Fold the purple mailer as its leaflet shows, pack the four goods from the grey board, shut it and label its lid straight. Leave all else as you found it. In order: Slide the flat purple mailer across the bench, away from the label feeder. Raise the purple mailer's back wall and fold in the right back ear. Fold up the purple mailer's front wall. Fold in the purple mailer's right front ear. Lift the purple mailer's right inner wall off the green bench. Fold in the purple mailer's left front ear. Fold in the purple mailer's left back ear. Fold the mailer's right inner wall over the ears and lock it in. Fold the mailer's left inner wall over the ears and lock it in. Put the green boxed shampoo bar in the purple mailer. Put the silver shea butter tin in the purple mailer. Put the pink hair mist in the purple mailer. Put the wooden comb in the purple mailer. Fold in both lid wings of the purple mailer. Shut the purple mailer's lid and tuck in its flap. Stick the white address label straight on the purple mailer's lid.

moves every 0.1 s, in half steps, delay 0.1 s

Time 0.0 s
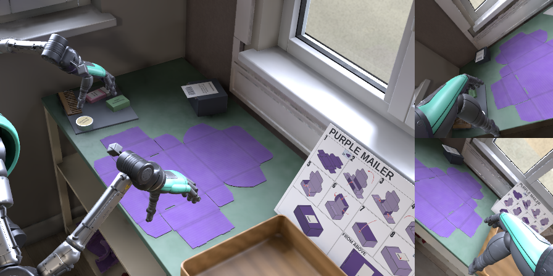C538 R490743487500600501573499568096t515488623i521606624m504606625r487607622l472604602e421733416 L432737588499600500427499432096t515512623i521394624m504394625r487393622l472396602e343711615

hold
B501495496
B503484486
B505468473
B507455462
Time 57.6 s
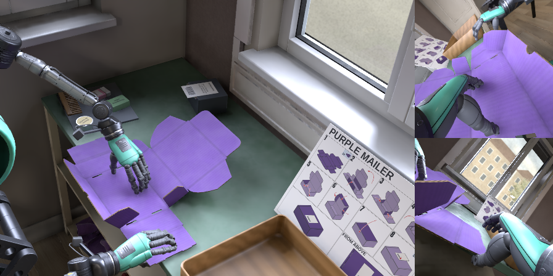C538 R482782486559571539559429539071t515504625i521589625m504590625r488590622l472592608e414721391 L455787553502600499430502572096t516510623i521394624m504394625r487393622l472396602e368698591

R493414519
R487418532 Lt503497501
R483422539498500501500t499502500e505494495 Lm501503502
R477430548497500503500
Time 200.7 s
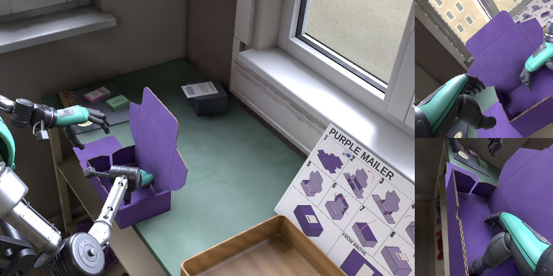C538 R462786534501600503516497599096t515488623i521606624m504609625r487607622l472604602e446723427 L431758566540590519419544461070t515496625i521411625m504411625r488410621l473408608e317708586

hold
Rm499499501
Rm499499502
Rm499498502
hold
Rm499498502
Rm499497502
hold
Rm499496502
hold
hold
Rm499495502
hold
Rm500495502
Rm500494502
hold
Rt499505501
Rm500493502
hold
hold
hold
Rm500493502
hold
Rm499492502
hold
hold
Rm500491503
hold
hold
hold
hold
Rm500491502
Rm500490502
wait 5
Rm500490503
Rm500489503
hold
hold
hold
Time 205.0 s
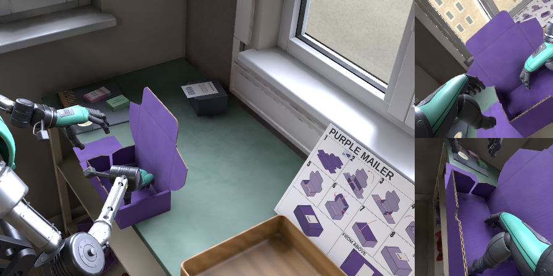C538 R462786535501600504516496599096t515487622i521606624m504607625r487607622l473604602e446723427 L431758566540590519419544460070t515496625i521411625m504411625r488410621l473408608e317708586

hold
hold
hold
hold
Rm500489502
hold
hold
hold
hold
Rm500488502
hold
hold
Rt499505501
Rl499500500
hold
hold
Rm501488503
hold
hold
Rl499500500
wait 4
Rl499499500
hold
Rl500499501
Rl501501500
Rt498505501l500503498
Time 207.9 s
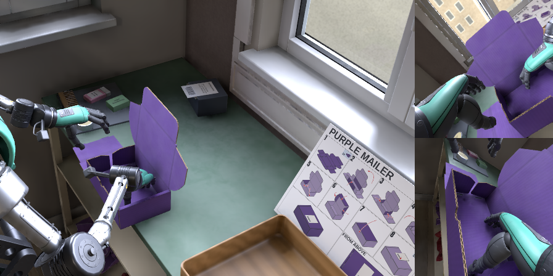C538 R462786535501600504516496599096t515487622i521606624m504607625r487607622l472603603e446723427 L431758566540590519419544461070t515496625i521411625m504411625r488410621l473408608e317708586

Rl500501499
Rm500487503
Rl499503499 L490502506501500498500
Rl499502499 L467504516503500497500
Rl500501500 L449516530505498489500
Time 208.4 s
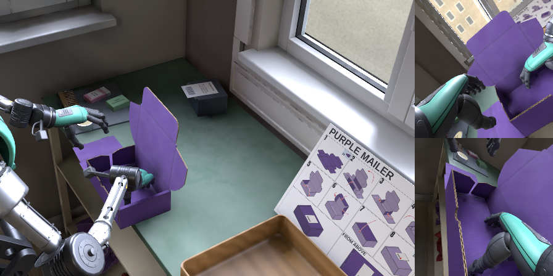C538 R462786535501600504516496599096t515487622i521606624m504606625r487607622l472604602e446723427 L429758567541589519420545461070t515496625i521411625m504411625r488410621l473408608e316708586

L447536544510494480500
Rl499500500 L451554551513490475500
Rm500488502l499500500 L453562552515490473500
L458566547515492475500e487516480
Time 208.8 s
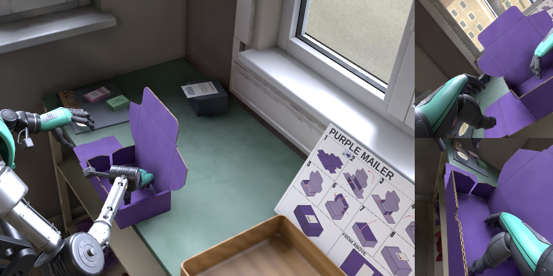C538 R462786535501600504516496599096t515487622i521606624m504606626r487607622l472604602e446723427 L418765576551581528429559461070t515496625i521411625m504411625r488410621l473408608e307702585

Rl500498501 L466574543512494478500e499528479
Rl500499501 L479582538509494484500
Rl500501500 L496588532
Rt499506501m501488502 L516572531
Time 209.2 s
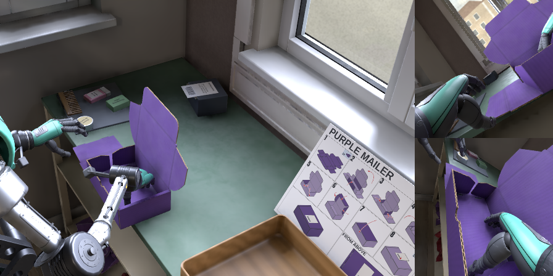C538 R462786535501600504516496599096t515487622i521606624m504606625r487607622l472603603e446723427 L412780584561570537440571464070t515496625i521411625m504411625r488410621l473408608e306708580

L535540532
L538496529
Rt499505501 L524448519
Rm500488502 L512418503
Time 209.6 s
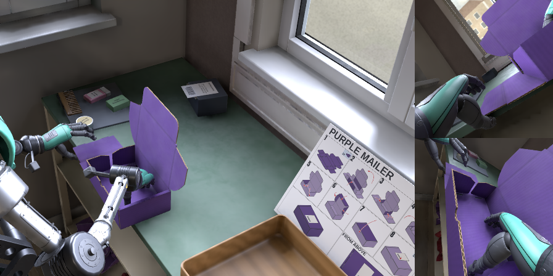C538 R462786535501600504516496599096t515487622i521606624m504606625r487607622l473603603e446723427 L418786590561570537440571463070t515496625i521411625m504411625r488410621l473408608e311714578

Rl499502499 L511408489
L519412476
L527418468499502502500t500498500
L534424459497502503500e507486514
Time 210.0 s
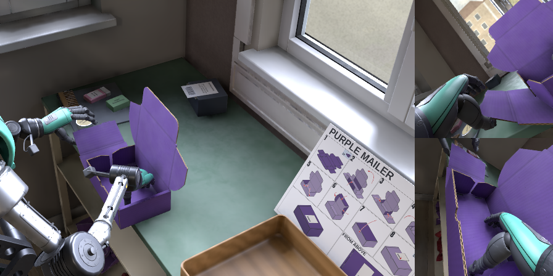C538 R462786535501600504516496599096t515487622i521606624m504606625r487607622l472603603e446723427 L420767587560571537440571463072t515497624i521411625m504411625r488410621l473408608e307706582

Rl499502499 L540432451497500505500t500497500e514502508
L547444442496500507500
Rt500505501m501489502 L554456438494500509500t500497500
L559470435493504511500
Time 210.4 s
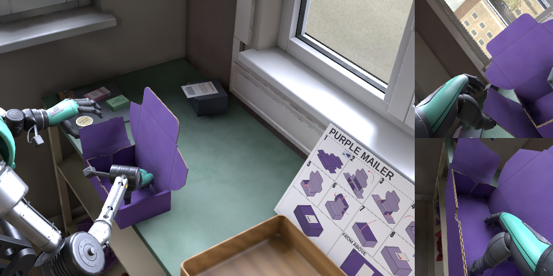C538 R462786535501600504516496599096t515487622i521606624m504606625r487607622l472604603e446723427 L428754576557574535437567462071t514497624i521411625m504411625r488410621l473408608e310707584

Rl499502499 L560486431492512514500t501497500
Rl499502499 L558504431491518518500e555536490
L555522432490522522500
Rl499503498 L551540441489526524500
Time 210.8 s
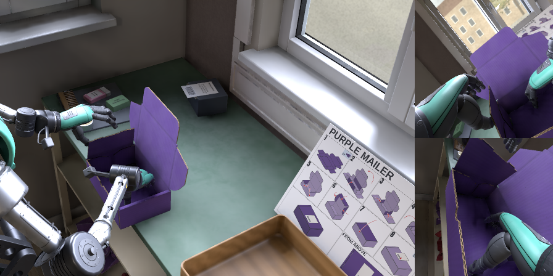C538 R462786535501600503516497599096t515488622i521606624m504607625r487607622l472604602e446723427 L440752561551582526427558464069t513495624i521411625m504411625r488410621l473408608e319716580

L543558449489528526500t505499501
Rm501488503 L530558465490522520500t506500501
Rl498503498 L517536484495512511500t506501501
L501496504497510505500t505502500
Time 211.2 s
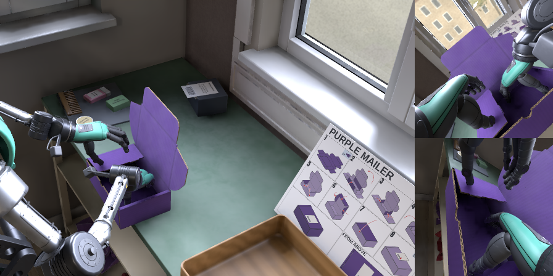C538 R462786535501600503516496599096t515488622i521606624m504607625r488607622l473604602e446723427 L447763551541590513413543475067t514493625i521411625m504411625r488410621l473408608e330720580

L487452524498520506500
L480428542497530510500t502503500
L478422560497530518500t500503500
L475438564498530522500
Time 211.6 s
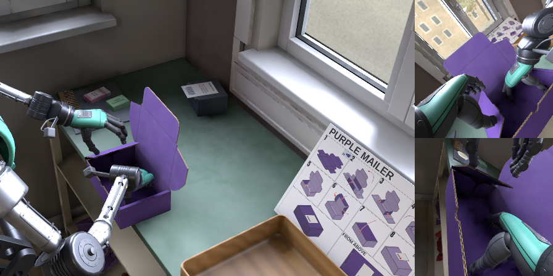C538 R462786535501600504516496599096t515488622i521606624m504607625r487607622l473604602e446723427 L444753556537593505408538488069t518495625i521411625m504411625r488410621l473408608e328710588

Rl497504498 L473468553499532518500t499501500
L473494540499534512500t498500500
L473506538500536508500
Rt500504500 L473506538502536509500t498499500
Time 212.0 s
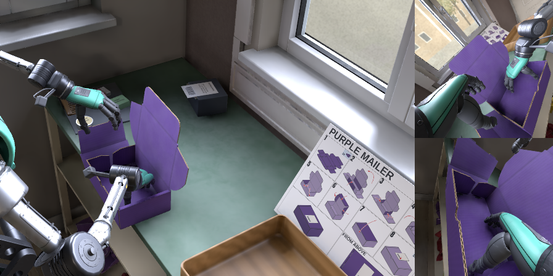C538 R462786535501600504516496599096t515488623i521606624m504607625r487607622l472605602e446723427 L437747567527596497405527513071t516496625i521411625m504411625r488410621l473408608e322688598

L475506539502534509500
L475508539500534508500
Rt501505501 L475508539498536506500
L479508540497538503500
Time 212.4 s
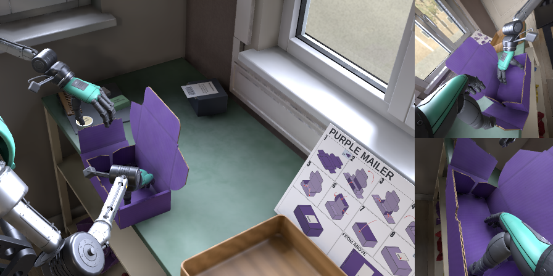C538 R462786535501600504516496599096t515488622i521606624m504607625r487607622l472605602e446723427 L431748575520598493409522536070t515496625i521411625m504411625r488410621l473408608e320681599

L483508541494538498500
L485508540493536496500e506504502
Rm501487502 L487508542491536494500
L491508543489534489500
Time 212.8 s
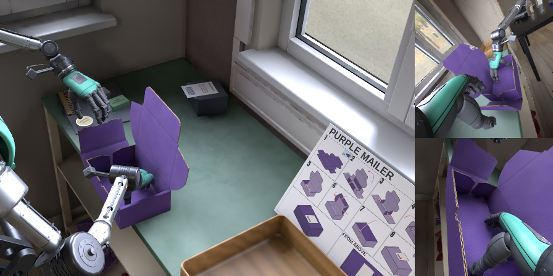C538 R462786535501600504516496599096t515487622i521606624m504607625r487607622l472605602e446723427 L427749582520597485420525555070t515496625i521411625m504411625r488410621l473408608e320682599

L495510542485532486500
L497510543485530486500
L497510543485530486500
L497510543485530486500
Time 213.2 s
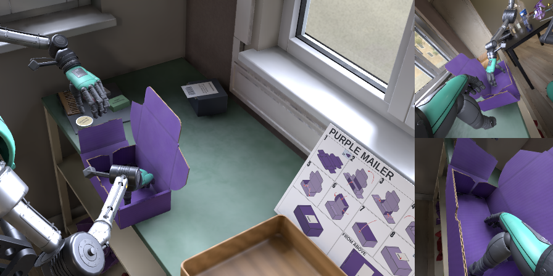C538 R462786535501600503516496599096t515487622i521606624m504607625r487607622l472605602e446723427 L425751590524593471437538568070t515496625i521411625m504411625r488410621l473408608e326687599

L497512543485530486500
L499508535489524489500
L501506521
Rt501505502 L502504507498504499500
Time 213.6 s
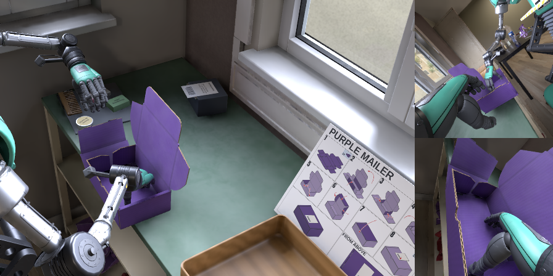C538 R462786535501600504516496599096t515487622i521606624m504607625r487607622l472605602e446723427 L424752597526586457455550574070t515496625i521411625m504411625r488410621l473408608e336694598

hold
L502502501
Rt502505501
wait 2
Rm500487502
